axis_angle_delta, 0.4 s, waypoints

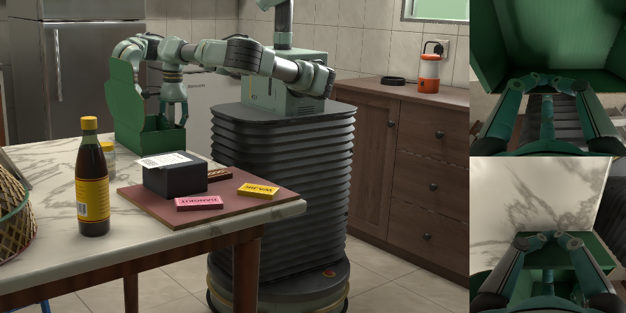R 535 -113 30, 1 8 -100, -85 52 3, 11, tips 0 -3 147, 5 5 149, -27 16 142. L 458 37 53, 1 -1 -100, 48 -87 1, 0, tips 0 5 145, 6 -3 145, -8 -5 145. Base. Camera 1194 1570 453, -51 -81 -27, -85 53 2

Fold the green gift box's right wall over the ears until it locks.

right position: -0.1 0.1 -0.4; rotation: 1.00 -0.02 0.01 15.7; gripper: 2.8; thumb: 0.0 2.8 -2.0; index: -3.5 -2.2 -3.2; middle: 2.3 -1.3 -0.8
left position: -0.1 0.0 -0.9; rotation: 0.47 0.77 -0.43 0.6; gripper: 2.8; thumb: 0.0 -2.2 -1.4; index: -2.7 1.5 -2.4; middle: 2.9 1.9 -2.5
base: 0.0 0.0 0.0
